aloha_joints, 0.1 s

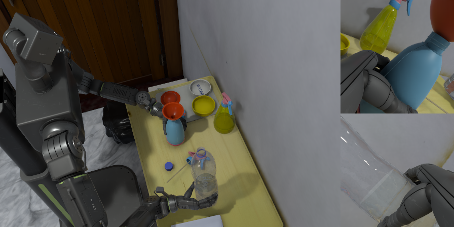R joints 14 64 -67 104 108 64 38, 484 -315 834, 86 51 -1, 51 -85 11, 76, tips 12 -2 105, 17 87 104, 3 86 106, -11 86 103, -24 86 87. L joints 3 24 -33 94 94 -21 5, 454 -2 774, -1 -96 -26, -100 2 0, 70, tips 13 3 105, 17 -79 106, 3 -79 105, -11 -80 102, -23 -78 91. Torso joints 693. Base. Camera 316 -849 2083, 9 58 -81, 96 -26 -8
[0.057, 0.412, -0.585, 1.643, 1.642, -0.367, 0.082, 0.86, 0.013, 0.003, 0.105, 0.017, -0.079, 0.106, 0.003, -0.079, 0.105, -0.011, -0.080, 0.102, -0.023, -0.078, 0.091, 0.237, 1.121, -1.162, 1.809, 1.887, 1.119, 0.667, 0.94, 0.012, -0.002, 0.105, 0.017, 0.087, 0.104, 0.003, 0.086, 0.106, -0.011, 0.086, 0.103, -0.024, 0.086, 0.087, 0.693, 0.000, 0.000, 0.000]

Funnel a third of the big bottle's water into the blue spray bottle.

[0.056, 0.411, -0.584, 1.642, 1.643, -0.367, 0.081, 0.68, 0.011, -0.023, 0.106, 0.017, -0.071, 0.107, 0.003, -0.067, 0.104, -0.010, -0.074, 0.102, -0.023, -0.076, 0.092, 0.253, 1.104, -1.157, 1.810, 1.856, 1.148, 0.574, 0.75, 0.014, 0.020, 0.107, 0.017, 0.080, 0.106, 0.004, 0.078, 0.107, -0.010, 0.082, 0.103, -0.025, 0.086, 0.087, 0.694, 0.000, 0.000, 0.000]
